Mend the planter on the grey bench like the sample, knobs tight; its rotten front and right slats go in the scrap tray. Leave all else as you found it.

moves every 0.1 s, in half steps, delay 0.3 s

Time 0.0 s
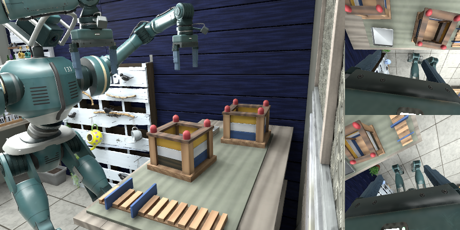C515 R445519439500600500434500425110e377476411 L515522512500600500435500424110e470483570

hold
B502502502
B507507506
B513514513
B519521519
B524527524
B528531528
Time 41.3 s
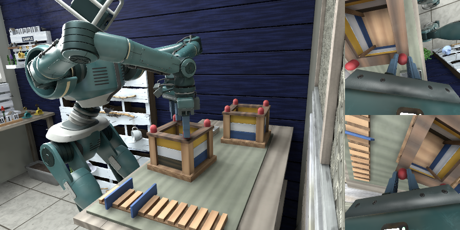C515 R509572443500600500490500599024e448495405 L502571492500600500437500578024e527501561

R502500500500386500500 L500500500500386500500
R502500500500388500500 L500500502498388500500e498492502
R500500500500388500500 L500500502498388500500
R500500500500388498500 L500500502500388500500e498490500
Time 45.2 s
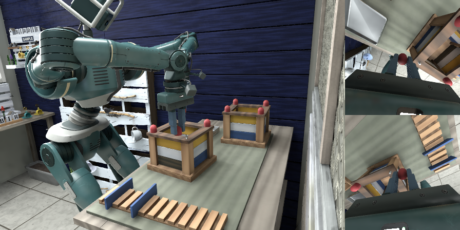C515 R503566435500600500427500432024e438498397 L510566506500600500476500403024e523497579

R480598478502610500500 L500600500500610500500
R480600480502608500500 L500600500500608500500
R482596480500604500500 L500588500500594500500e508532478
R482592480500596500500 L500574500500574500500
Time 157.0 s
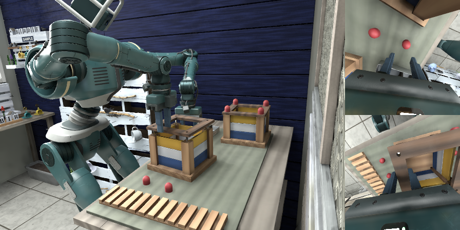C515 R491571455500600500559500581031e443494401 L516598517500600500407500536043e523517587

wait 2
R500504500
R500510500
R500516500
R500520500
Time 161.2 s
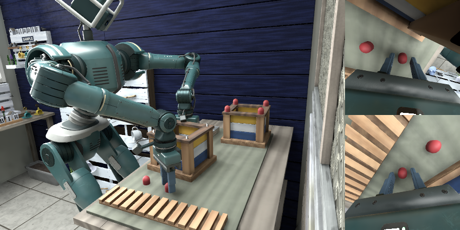C515 R492608424500600500459500591043e434518392 L513607511500600500407500536043e526522578

R500500500500500500473 L500500500500500500472
hold
hold
hold
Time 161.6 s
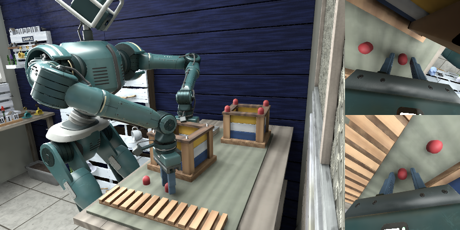C515 R492609424500600500459500591043e434519392 L513608511500600500407500536043e526522578

hold
hold
hold
R500500500500500500490
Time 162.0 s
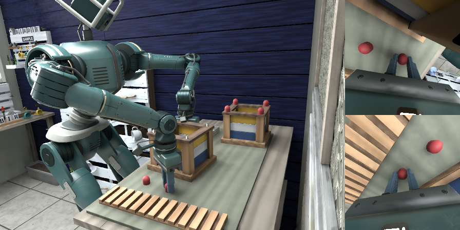C515 R492609424500600500459500591024e434519392 L513608511500600500407500536024e526522578

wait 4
R502486500500498500500 L500486500500496500500
R502470502500492500500 L500470498500490500500
R506444508500470500500 L496446494500470500500
R512426514500444500500e504458504 L492426488500446500500
R518412520500418500500e510452508 L490414482500420500500e500466494
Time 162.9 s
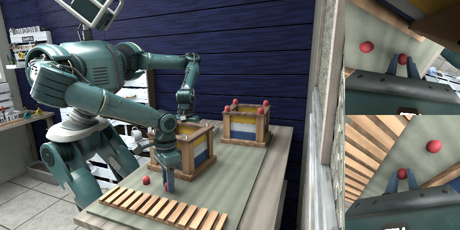C515 R493607424500600500458500591024e434518392 L513606511500600500406500534024e526522578

R522408524498402502500e504474504 L488410478500400500500e504460488
R524408528498394502500e516460514 L488408476500392500500e504458482
R524412528500392502500e520452518 L486410478500392500500e502460482
R526414526500392500500e518460518 L486410478500392500500e502458482
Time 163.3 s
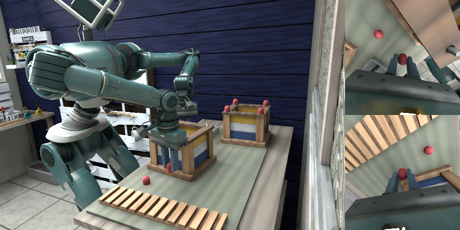C515 R495593427500600500427500569024e434510392 L511592508500600500400500498024e526517579

R524426526500390500500e518476516 L486416476500390500500e500460480
R526450526500390500500e522486518 L488434476500390500500e498462474
R526474528500392500500 L486456478500392500500e500470478
R526490528500392500500 L488478478498392500500e500482478
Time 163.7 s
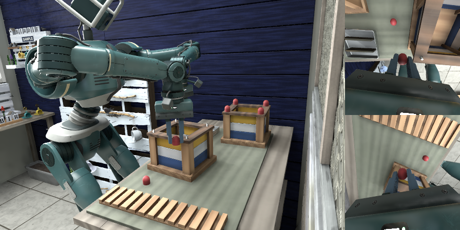C515 R501571433500600500401500486024e437502395 L508570503500600500440500420024e526507575

R524498526500392500500 L488494476498390500500e500484474
R522500522500392500500 L486502476500390500500e500486472
R518500518498392500500 L486504478500394500500e500490472
R510500512498394500500 L488510482498408500500e498494474
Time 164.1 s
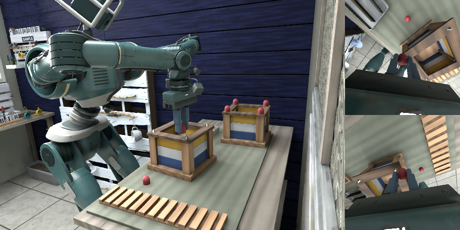C515 R507566439500600500442500419024e443500399 L505561498500600500516500401024e526501570

R504500506500402500500 L490516484498426500500
R500502500500426500500 L494514490500454500500
R500500498500454500500 L498508496500478500500
R500500500500478500500
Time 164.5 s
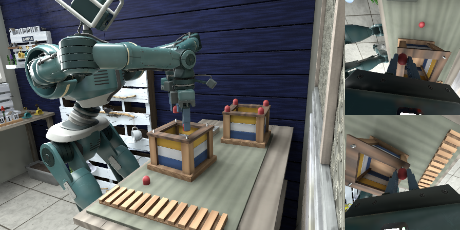C515 R510566443500600500516500401024e447502402 L502563493500600500578500437024e526498564

hold
hold
R500500500500500500500
hold
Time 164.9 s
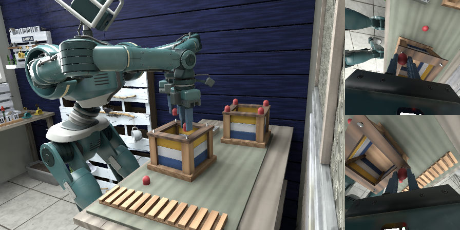C515 R510566443500600500545500411024e447504402 L502565492500600500586500450024e526499562

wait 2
R500506500 L500508500e500496500
R500514500 L500516502e498492496
R500522502 L500522502e496484494
R500526502 L500524500e496484492
R502520500 L500518500e498490494
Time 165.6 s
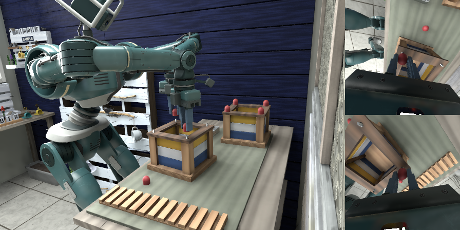C515 R510567443500600500545500411024e447504402 L502566492500600500586500450024e526499562

R502512500 L500512500e498494496
R502510500
hold
hold
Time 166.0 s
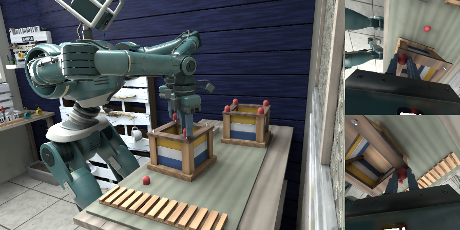C515 R510570443500600500545500411024e447506402 L502570492500600500586500450024e526496561

hold
hold
R502500500 L500502500
R502502500 L500506500
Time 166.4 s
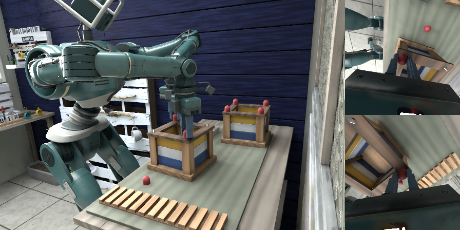C515 R510572443500600500545500411024e448507402 L502570492500600500586500450024e525496561

R502504500 Le498494494
R502506500500504498500 L500506502500504500500
R502506500500532498500 L500506502500532500500
R502506500500564500500 L500506502502562500500
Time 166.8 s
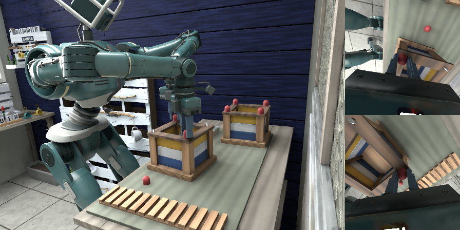C515 R510572443500600500545500411024e448507402 L502571492500600500586500450024e525496561

R502506500500590500500 L500506502502588500500e502506500
R502506500500604500500 L500506502502606500500
R502506500500612500500e500490502 L500506502502612500500
R502506500500614500500 L500506502502614502500
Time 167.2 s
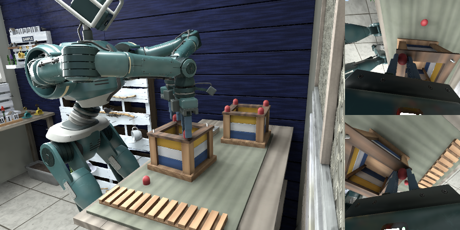C515 R510572443500600500515500401024e448507402 L502571492500600500567500426024e525496560

R502506500500614500500 L500506502502614502500e502510500
R502506500500614498500 L500506502502614500500
R500506500500614498500 L500506502502614500500
R500506500502612500500 L500506502502614500500e502510500
